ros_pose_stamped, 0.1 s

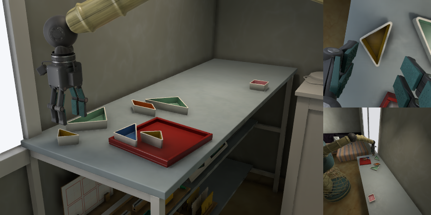R 937 73 92, 0 0 -100, -7 -100 0, 62. Base. Camera 266 721 436, 47 -82 -34, -87 -50 0
pose: {position: {x: 0.9373, y: 0.0732, z: 0.0921}, orientation: {x: 0.999, y: -0.033, z: -0.001, w: 0.002}}
gripper: {position: 0.0624}
base: {forward: 0.0000, left: 0.0000, turn_left: 0.000}

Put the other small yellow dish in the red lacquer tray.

pose: {position: {x: 0.9548, y: 0.0834, z: 0.0768}, orientation: {x: 1.000, y: -0.029, z: 0.004, w: 0.002}}
base: {forward: 0.0001, left: 0.0000, turn_left: 0.000}
